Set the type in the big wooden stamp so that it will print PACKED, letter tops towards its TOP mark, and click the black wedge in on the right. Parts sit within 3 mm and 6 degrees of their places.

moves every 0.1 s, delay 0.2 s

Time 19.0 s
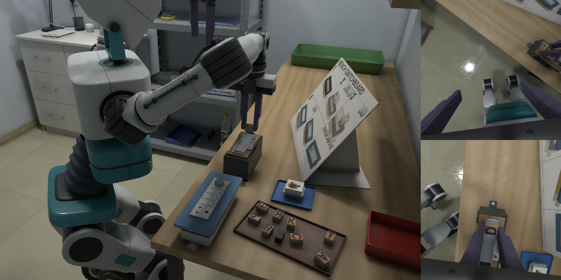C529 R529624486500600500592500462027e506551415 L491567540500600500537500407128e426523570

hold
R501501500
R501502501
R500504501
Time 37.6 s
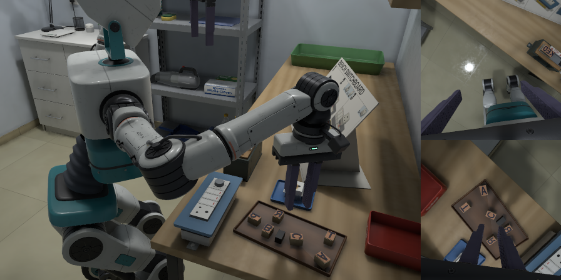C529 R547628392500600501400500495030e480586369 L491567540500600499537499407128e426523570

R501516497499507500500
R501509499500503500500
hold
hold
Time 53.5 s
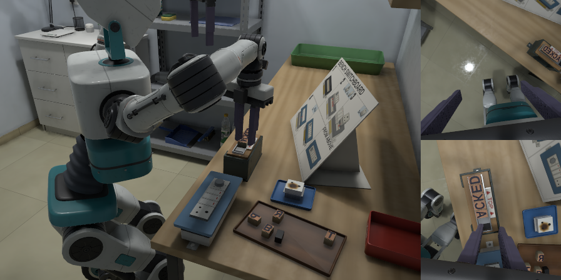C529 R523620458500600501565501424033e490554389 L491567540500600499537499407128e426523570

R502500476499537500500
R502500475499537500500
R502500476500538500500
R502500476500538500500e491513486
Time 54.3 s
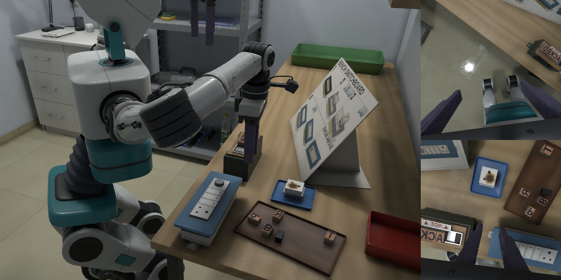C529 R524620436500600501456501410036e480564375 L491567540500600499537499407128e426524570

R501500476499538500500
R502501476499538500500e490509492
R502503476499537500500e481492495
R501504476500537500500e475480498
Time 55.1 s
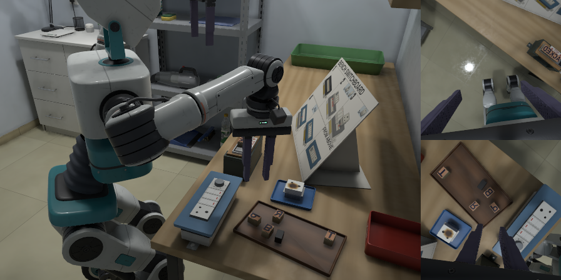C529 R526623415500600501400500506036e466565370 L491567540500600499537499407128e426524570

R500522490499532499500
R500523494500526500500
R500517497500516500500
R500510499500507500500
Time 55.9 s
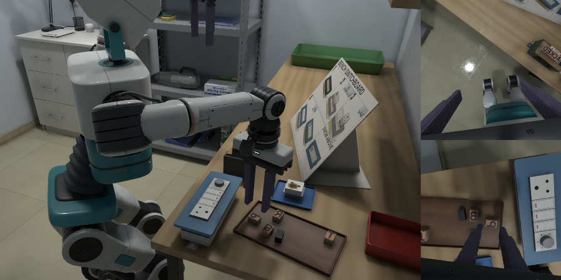C529 R526636409500600500423500564036e462563370 L491567540500600499537500407128e426524570

R500509500
R500517500
R500518500
R500515500
R499513501
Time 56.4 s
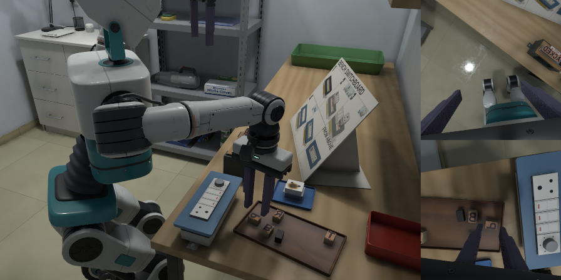C529 R526641409500600500423500563036e463564369 L491567540500600499537500407128e426524570

R500511500500500500483
R500506499
R500502500
hold
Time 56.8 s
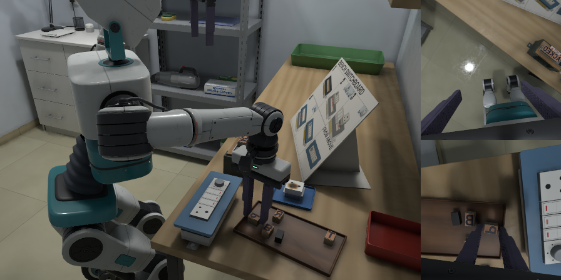C529 R526646409500600500423500563036e464565369 L491567540500600499537500407128e426524570

R500498500
R500487500
R500475500500497500500
R500468501500485500500
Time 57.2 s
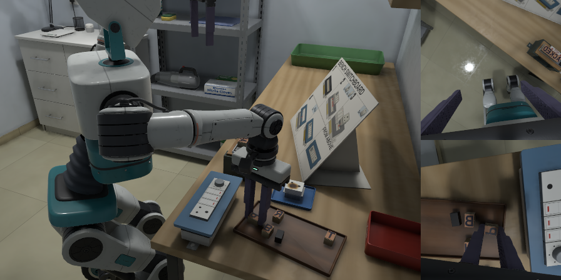C529 R526645409500600500423500563027e463564369 L491567540500600499537500407128e426524570

R500466503500472500500e501505498
R499470506500466500500e505509497
R499476508500463500500
R499480511500462500500
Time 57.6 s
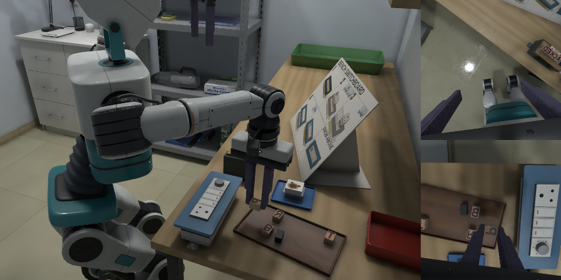C529 R526631410500600500407500538027e463565369 L491567540500600499537500407128e426523570

R499482514500462500500
R498485516499462500500
R498487518500462500500
R497490521500462501500
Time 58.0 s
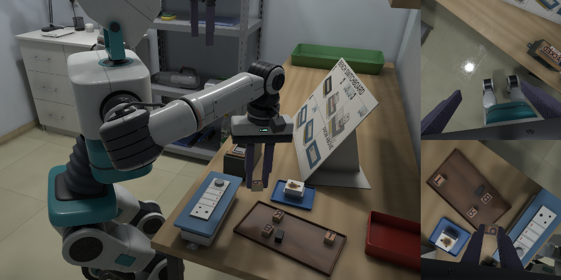C529 R526622415500600500402500480027e468568369 L491567540500600500537500407128e426523570

R497493522500462501500
R498496523501462500500
R498497523501462500500
R497499523501462500500
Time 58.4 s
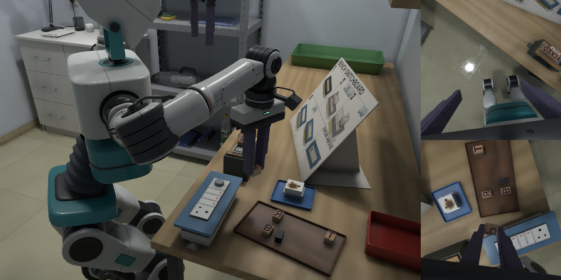C529 R524618424500600499430499429027e474564373 L491567540500600500537500407128e426523570

R498500524501462500500
R498500524501462500500
R497500523501462500500
R497500523501462500500
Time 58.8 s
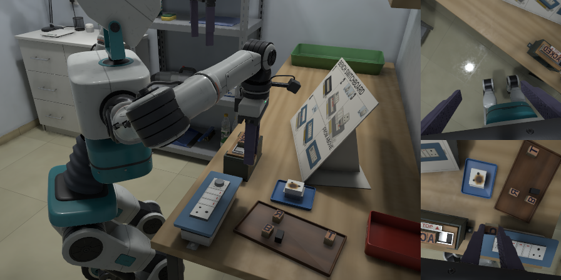C529 R523618435500600499481499402027e478559378 L491567540500600500537500407128e426523570

R498500523501463500500
R497500523501463500500
R497500523501462500500e512495512
R497500524501462500500e513496513
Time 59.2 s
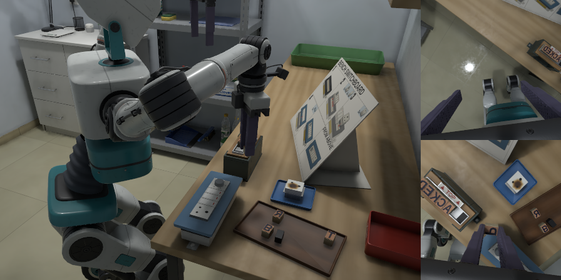C529 R522618445500600499539499408027e482554383 L491567540500600500537500407128e426523570

R497500525501463500500e513494515
R497501528500466500500e513490519
R497504530500472500500e514490521
R498511522501484500500
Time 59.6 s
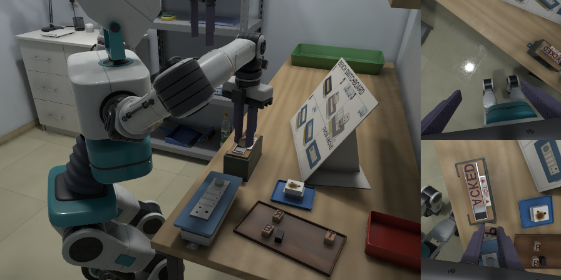C529 R521618456500600499583500444027e488551391 L491567540500600500537500407128e426523570

R499517510501495500500
R500515502
R500509500
R500504500
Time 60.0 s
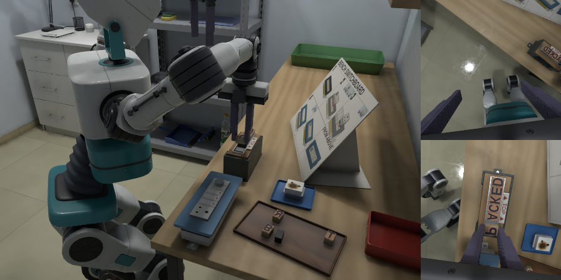C529 R520623464500600499593500462027e492550395 L491567540500600500537500407128e426523570

hold
hold
R500502500
R501503501
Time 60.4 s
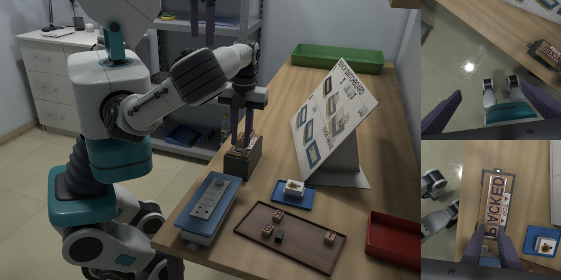C529 R520625464500600500592500462027e492550395 L491567540500600499537500407128e426523570

R501504501
R500504501
R500504501
R500504501
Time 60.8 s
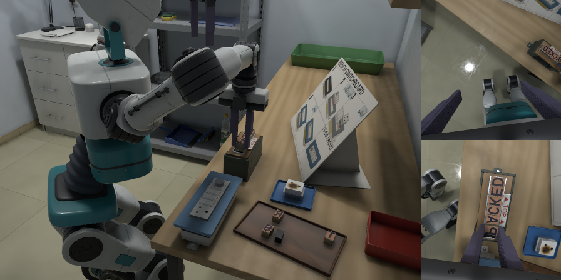C529 R520626464500600500592500462027e493550395 L491567540500600499537500407128e426523570

R500503501
R500502500500500500510
R500501500500500500506
hold
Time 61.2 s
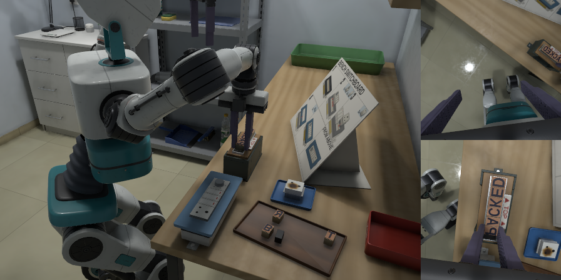C529 R521628465500600500592500462027e493550396 L491567540500600499537500407128e426523570

hold
hold
hold
R500498500
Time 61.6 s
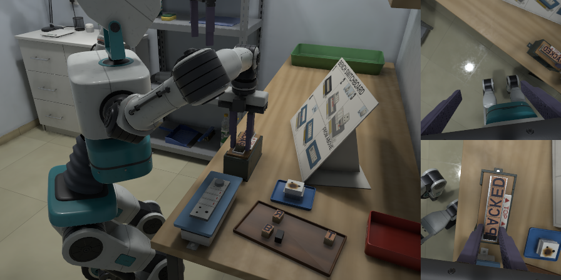C529 R521628465500600500592500462033e493550396 L491567540500600499537500407128e426523570

R501489499
R502480495500498500500
R505482480500492500500
R510489463500485500503
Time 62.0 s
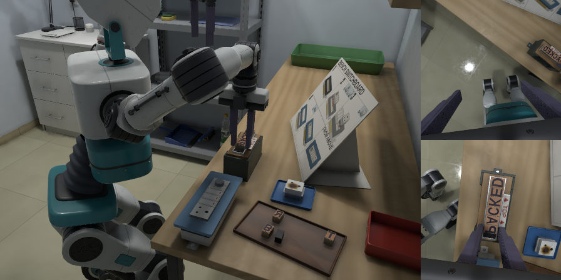C529 R521623464500600500593500463033e492550395 L491567540500600499537500407128e426523570

R513495454500479500500
R514499452500475500500e491537469
R514500451499473500500e491538472
R513501450499472500500e490536477
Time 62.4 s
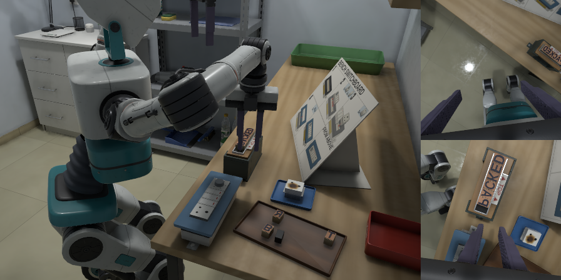C529 R526620445500600501600500492036e487563381 L491567540500600499537499407128e426524570

R513500451499472500500e491533482
R514500451498472500500
R514500451498472500500
R513501452498473500500
